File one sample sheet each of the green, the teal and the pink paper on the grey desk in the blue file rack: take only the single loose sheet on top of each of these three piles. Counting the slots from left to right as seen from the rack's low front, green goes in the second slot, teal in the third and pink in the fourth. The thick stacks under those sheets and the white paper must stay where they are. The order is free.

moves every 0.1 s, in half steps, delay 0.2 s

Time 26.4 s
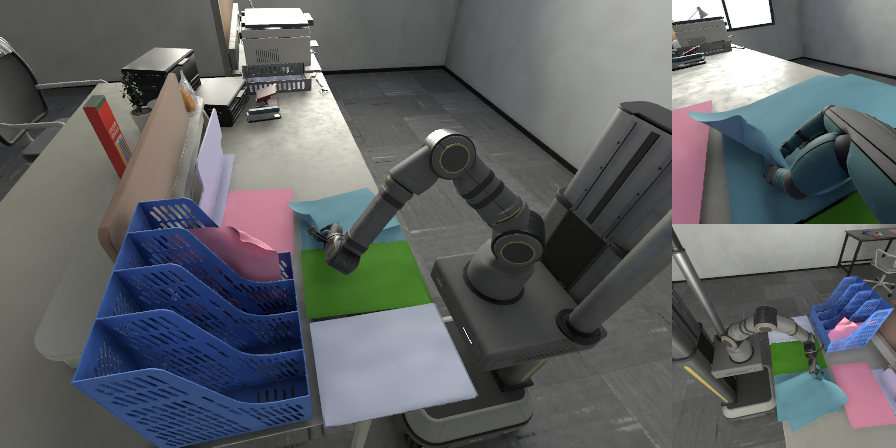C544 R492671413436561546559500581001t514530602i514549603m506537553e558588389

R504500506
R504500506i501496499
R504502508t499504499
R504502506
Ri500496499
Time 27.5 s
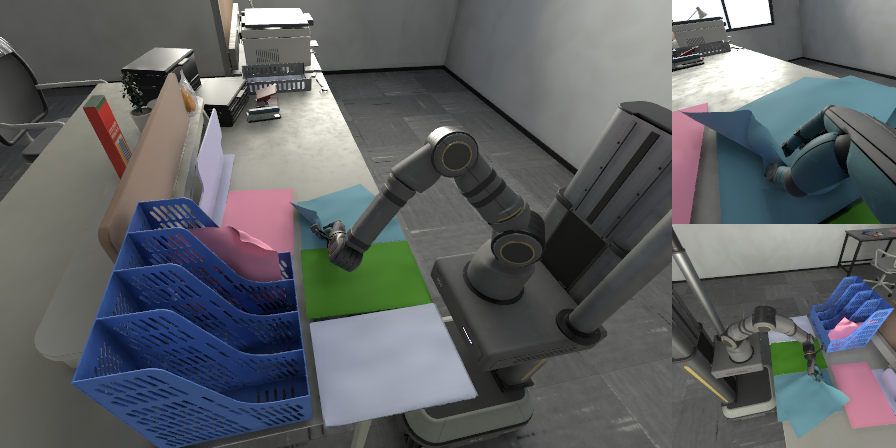C544 R493671415436561546559500581000t514531602i514547603m506537553e559587389

Rt500505499i501495499
hold
Rt499505499
Ri500495498
Rt499506498
R502490496
R508476488498500502500
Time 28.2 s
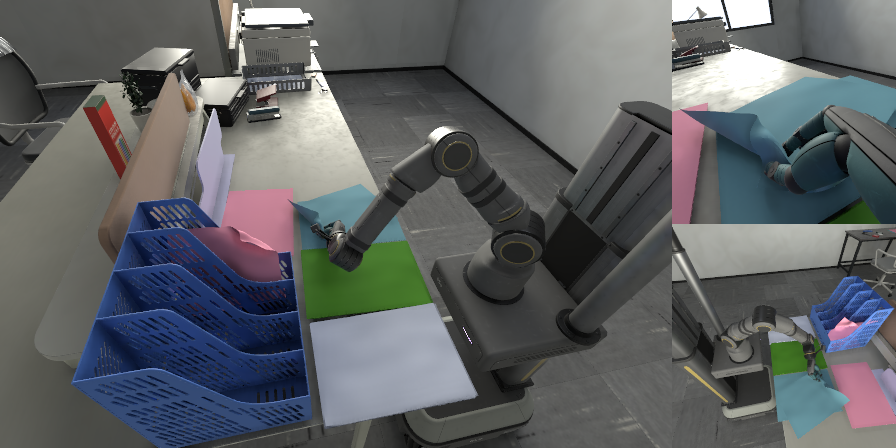C544 R493671414436561546559500581000t514533603i514546603m506537553e559587389

R516454478498498502500
R524436468498496502500
R532414458498494502500
R538398450498494504500
R542388446498494504500
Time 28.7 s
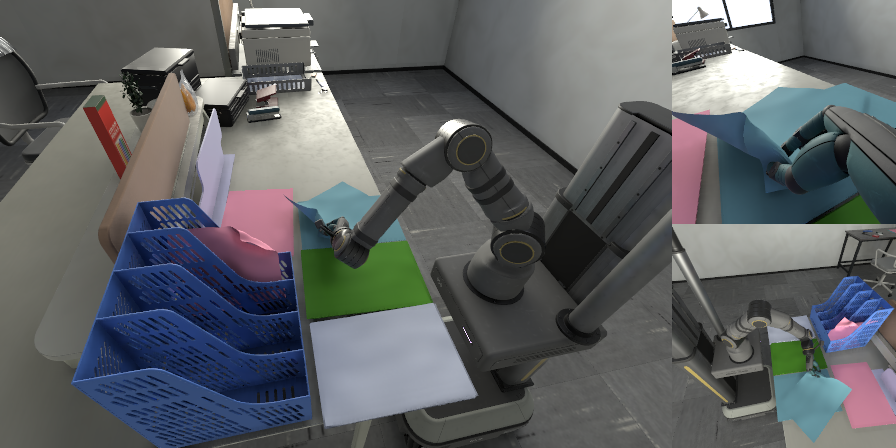C544 R496663411435561545558501582000t513534603i514546603m506537553e564583388

R544384444498494504500
R544382442496494504500
R542382442496494504500
R540382440496492504500
R536382438494490504500
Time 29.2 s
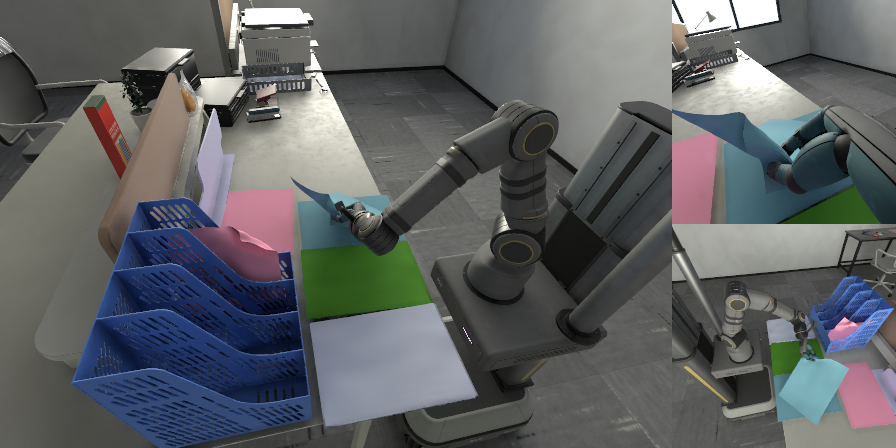C544 R505640399431560540553505584000t513534603i514546603m506537553e583570379

R532382434494488506500
R528384432492486508500
R524386432492482510500
R520386430490480512500
R514388428488476514500e570514478
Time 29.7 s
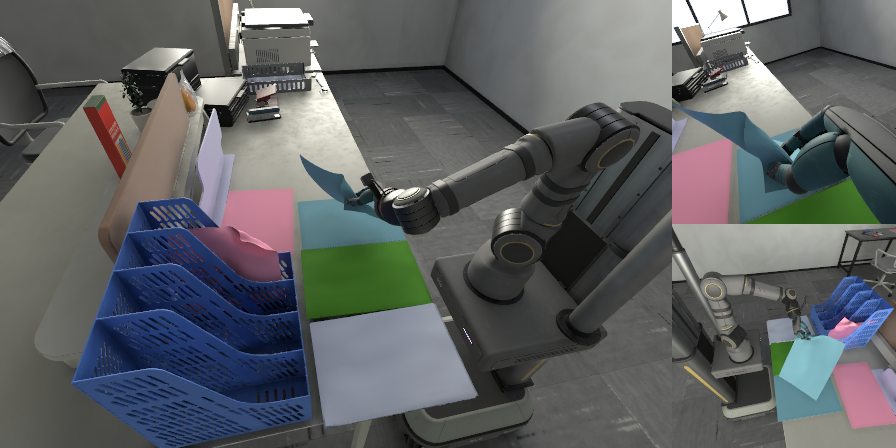C544 R512616386425558532546511588000t513534603i514546603m506537553e607566367

R509388424486474516500e556514486
R501392422486472518500e544512492
R495394420484468518500
R489400420484466520500
R483404420482464522500
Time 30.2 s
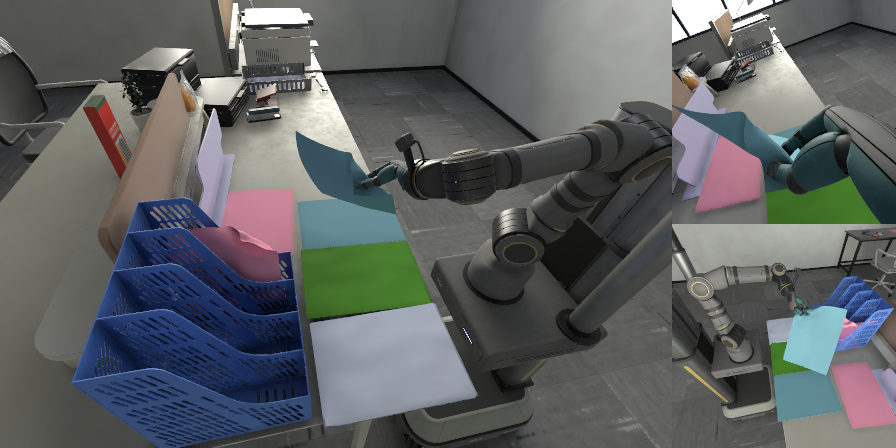C544 R515593370415552513528523593000t513534603i514546603m506537553e622569363

R475414422482462524500
R471422424482462524500
R466430428482462522500
R466438434482464520500
R468450444484468518500
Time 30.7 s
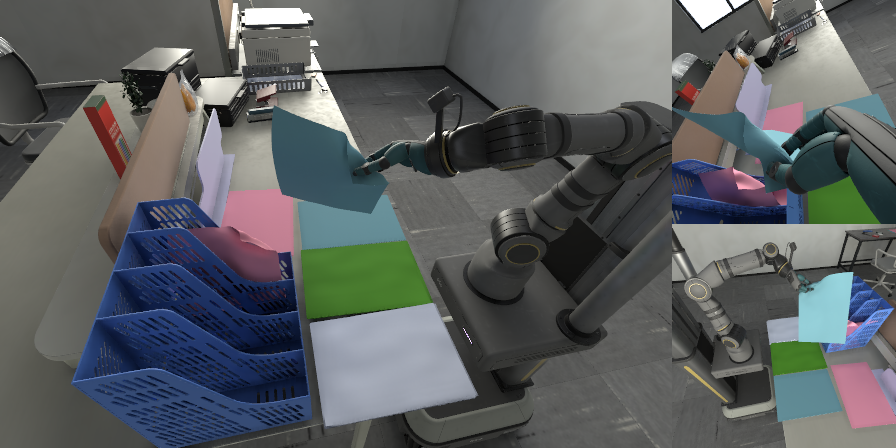C544 R511574352409538484499537593000t513534603i514546603m506537553e623569365

R472460454486474516500
R478470466490478514500
R482478474492484510500
R486488486494490508500
R492494492
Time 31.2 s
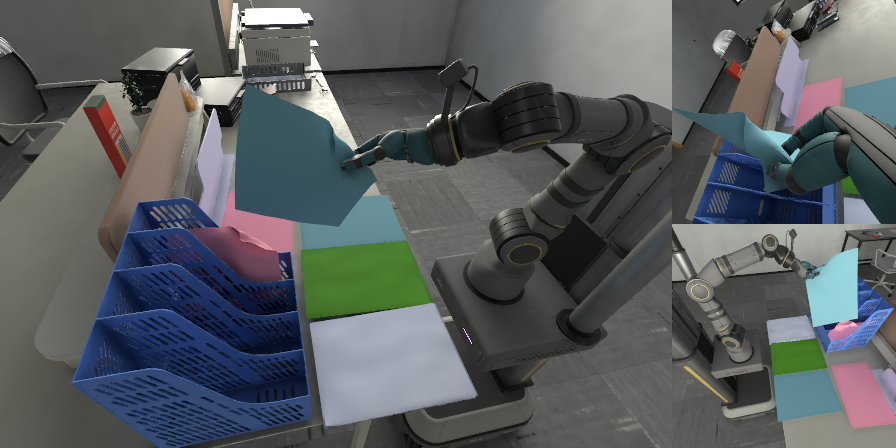C544 R505564341411525463476545586000t513534603i514546603m506537553e621568367

hold
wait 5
R496500502
hold
hold
hold
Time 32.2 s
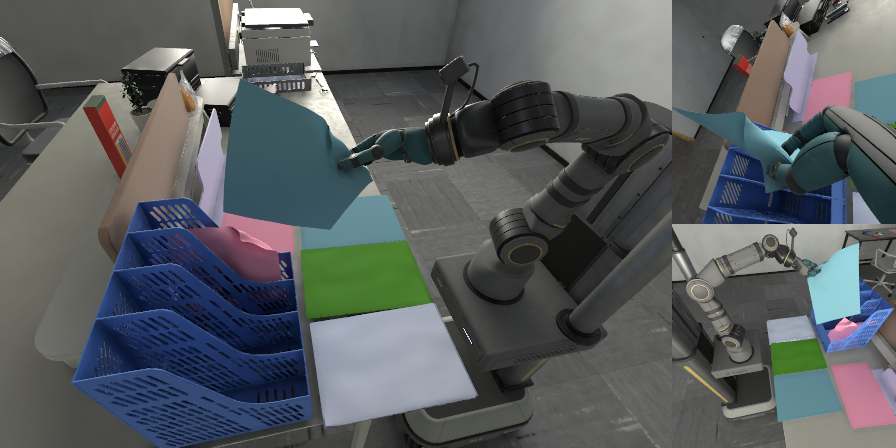C544 R504563339411522459472546584000t513534603i514546603m506537553e620568368

hold
Re496498512
Re490496526
Re484494536
Re480494538
Re480496538
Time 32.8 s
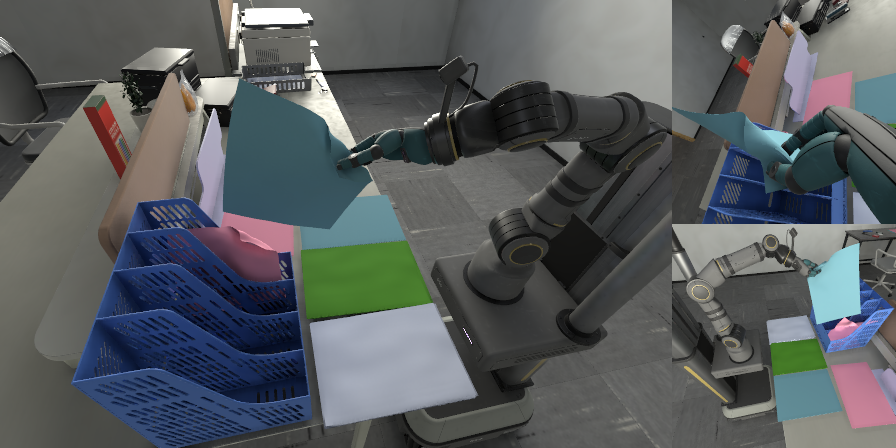C544 R504563339411522459472546584000t513534603i514546603m506537553e620568369

Re480496536
Re480498534
Re478498532
Re478500530
Re478500530
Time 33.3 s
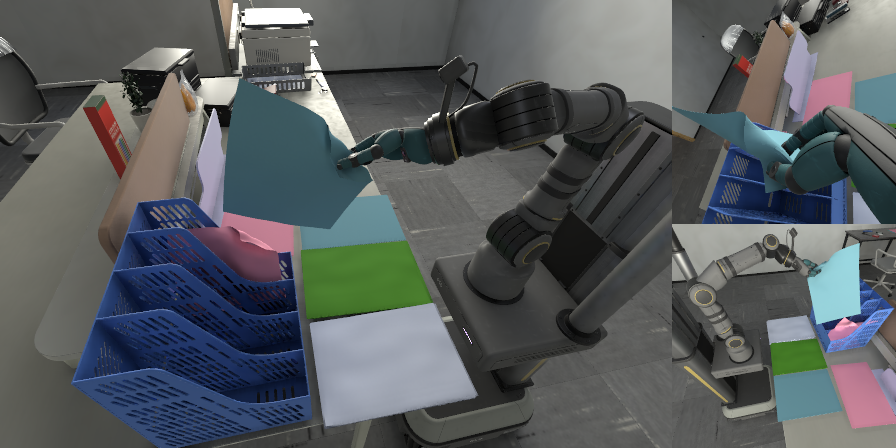C544 R504563339411522459472546584000t513534603i514546603m506537553e615567377

Re478500530
Re476502530
Re474502530
Re472504530
Re470504532
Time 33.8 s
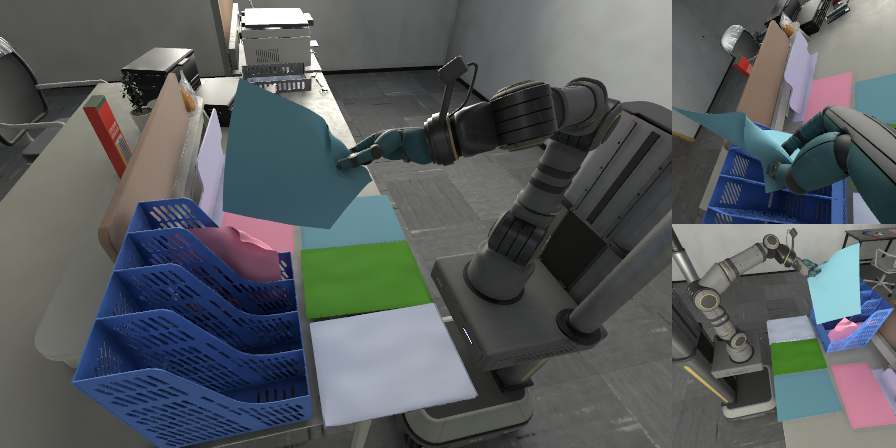C544 R504563339411522459472546584000t513534603i514546603m506537553e611567383

Re466506532
Re462508532
Re458510534
Re454512534
Re450516534
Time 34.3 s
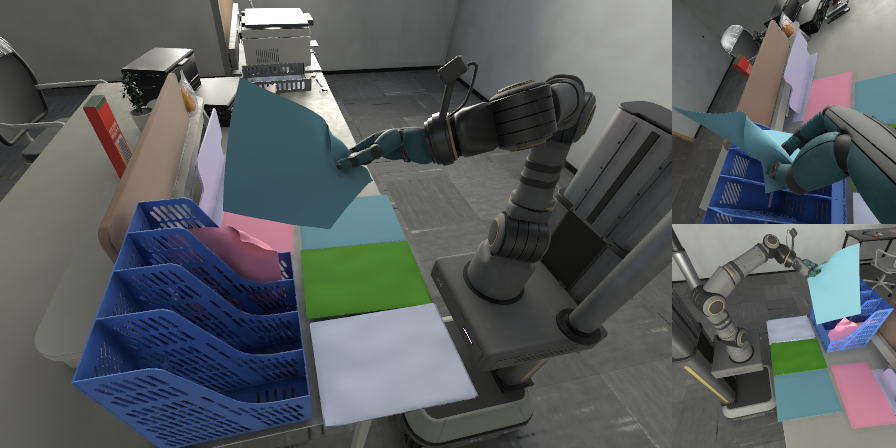C544 R504563339411521459472546584000t513534603i514546603m506537553e604568389

R502502496500496500500e456516532
R510504492500494500500e472514528
R522506482500488502500
R536506474500482504500
R544508464500476504500
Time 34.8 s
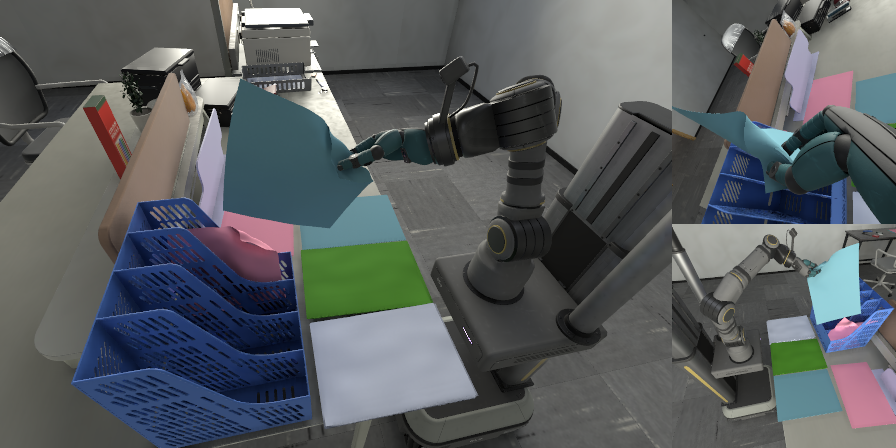C544 R504563339412522458472546584000t513534603i514546603m506537553e595570396

R548510458498470504500
R518514462492472498500
R468516474484478488500
R418516489478488478500e466498482
R388514501476496472500e456494464
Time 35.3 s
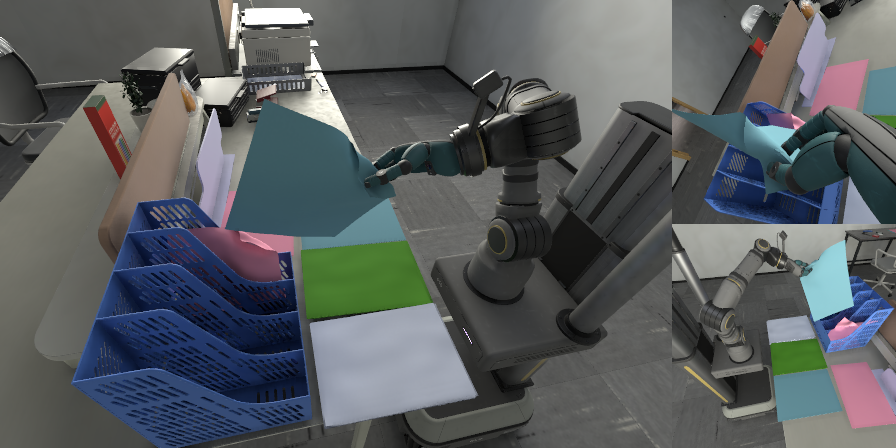C544 R513565331419519444457546578000t513534602i514546603m506537553e595573402

R376512509474500472500e440500458
R372510513474502472500e428506454
R372512515474502472500e412518451
R372514513474502472500
R374526513474502472500
